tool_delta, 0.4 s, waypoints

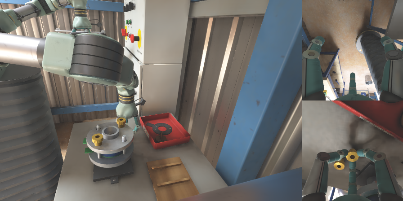R -83 432 574, 0 100 0, 27 0 -96, 26, tips 0 -21 145, 18 10 145, -18 10 145. L -372 133 954, 0 100 0, 71 0 -71, 142, tips 0 82 147, 71 -41 147, -71 -41 147. Base. Camera 462, 2 43 90, 100 -5 0

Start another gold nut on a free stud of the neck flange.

R500500487500500500485t500511495i485492492m514492492 L500500500500500500500 B500500500
